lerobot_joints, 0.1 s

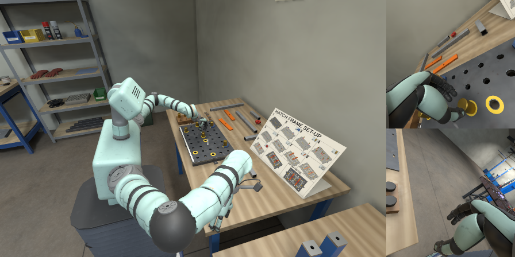R joints 128 91 -114 116 -128 152 -56, 361 -379 170, 0 0 -100, -82 -58 0, 45, tips 12 10 104, 18 68 105, 3 68 106. L joints 63 82 -54 119 81 -98 117, 517 333 55, -1 0 -100, -86 -51 1, 23, tips 13 -19 105, 18 -55 105, 3 -54 105. Torso joints 195. Base. Camera 213 -698 762, 19 82 -54, 97 -25 -5
{"right_j1.pos": 128.0, "right_j2.pos": 90.8, "right_j3.pos": -114.2, "right_j4.pos": 116.1, "right_j5.pos": -128.2, "right_j6.pos": 151.8, "right_j7.pos": -55.5, "right_grip.pos": 56, "right_thumb_x.pos": 12.4, "right_thumb_y.pos": 10.3, "right_thumb_z.pos": 104.5, "right_index_x.pos": 17.8, "right_index_y.pos": 68.5, "right_index_z.pos": 105.3, "right_middle_x.pos": 3.2, "right_middle_y.pos": 68.3, "right_middle_z.pos": 105.7, "left_j1.pos": 63.0, "left_j2.pos": 81.7, "left_j3.pos": -54.3, "left_j4.pos": 119.4, "left_j5.pos": 81.1, "left_j6.pos": -98.3, "left_j7.pos": 117.3, "left_grip.pos": 29, "left_thumb_x.pos": 13.2, "left_thumb_y.pos": -18.6, "left_thumb_z.pos": 104.6, "left_index_x.pos": 18.5, "left_index_y.pos": -54.5, "left_index_z.pos": 105.2, "left_middle_x.pos": 2.8, "left_middle_y.pos": -54.2, "left_middle_z.pos": 105.1, "t1.pos": 195.4, "forward.pos": 0.0, "left.pos": 0.0, "turn_left.pos": 0.0}

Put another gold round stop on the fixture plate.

{"right_j1.pos": 128.0, "right_j2.pos": 90.8, "right_j3.pos": -114.1, "right_j4.pos": 116.2, "right_j5.pos": -128.2, "right_j6.pos": 151.9, "right_j7.pos": -55.5, "right_grip.pos": 57, "right_thumb_x.pos": 12.4, "right_thumb_y.pos": 9.7, "right_thumb_z.pos": 104.5, "right_index_x.pos": 17.8, "right_index_y.pos": 68.6, "right_index_z.pos": 105.3, "right_middle_x.pos": 3.2, "right_middle_y.pos": 68.9, "right_middle_z.pos": 105.7, "left_j1.pos": 62.7, "left_j2.pos": 86.6, "left_j3.pos": -52.0, "left_j4.pos": 118.4, "left_j5.pos": 83.9, "left_j6.pos": -94.9, "left_j7.pos": 111.4, "left_grip.pos": 46, "left_thumb_x.pos": 13.2, "left_thumb_y.pos": -13.8, "left_thumb_z.pos": 104.6, "left_index_x.pos": 18.5, "left_index_y.pos": -62.8, "left_index_z.pos": 105.2, "left_middle_x.pos": 2.8, "left_middle_y.pos": -63.1, "left_middle_z.pos": 105.0, "t1.pos": 195.4, "forward.pos": -0.1, "left.pos": -0.2, "turn_left.pos": 0.0}
